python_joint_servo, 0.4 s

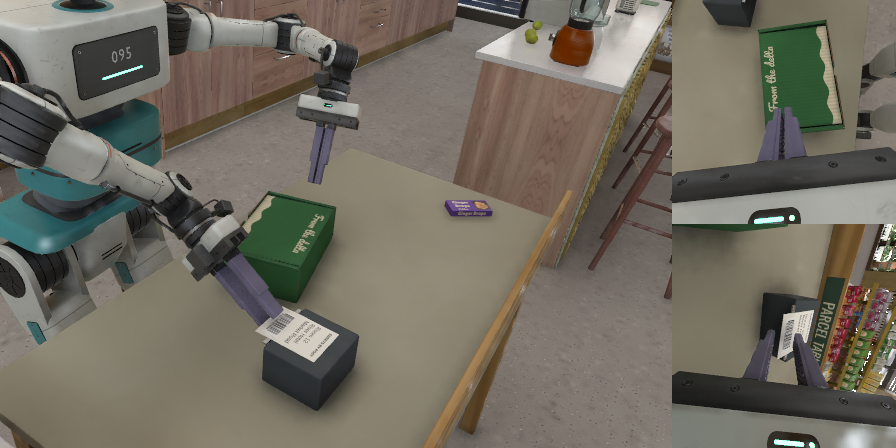R joints 102 24 -134 117 -157 73 37, 564 -146 904, 82 -8 -57, 57 -5 82, 30. L joints 76 64 -72 107 -77 73 -37, 463 199 977, 11 -48 -87, -98 -21 0, 3. Torso joints 373. Base. Camera 919 -759 1543, -32 78 -54, 89 44 10
right.servo_j([1.787, 0.420, -2.343, 2.033, -2.733, 1.268, 0.644])
right.gripper.move(0.030)
left.servo_j([1.325, 1.111, -1.251, 1.872, -1.342, 1.273, -0.649])
left.gripper.move(0.003)
torso.move(0.373)
base.move(0.000, 0.000, 0.000)

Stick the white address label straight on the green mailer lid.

right.servo_j([1.820, 0.419, -2.343, 2.023, -2.702, 1.241, 0.629])
right.gripper.move(0.013)
left.servo_j([1.325, 1.110, -1.252, 1.872, -1.342, 1.273, -0.650])
left.gripper.move(0.007)
